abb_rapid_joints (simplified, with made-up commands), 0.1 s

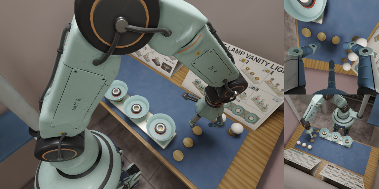R joints 33 23 108 6 44 -22, 380 -255 167, -1 1 -100, 97 -26 -1, 67, tips 0 -42 146, 36 21 146, -36 21 147. Torso joints 291. Base. Camera 41 -279 743, 39 42 -82, 69 -72 -4
MoveAbsJ [33.4,23.4,107.9,5.7,43.8,-22.3], v10, fine, tool0;
g_MoveTo 67.2;
Set_thumb [0.0,-41.5,146.3];
Set_index [36.0,20.6,146.3];
Set_middle [-36.0,21.0,146.6];
Set_torso [290.6];
Set_base [0.0,0.0,0.0];

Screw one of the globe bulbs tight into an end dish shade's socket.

MoveAbsJ [34.4,28.3,99.9,5.8,46.5,-52.1], v400, fine, tool0;
g_MoveTo 67.1;
Set_thumb [0.0,-42.0,146.2];
Set_index [36.1,20.7,146.2];
Set_middle [-35.8,21.5,146.6];
Set_base [-0.1,0.0,0.0];
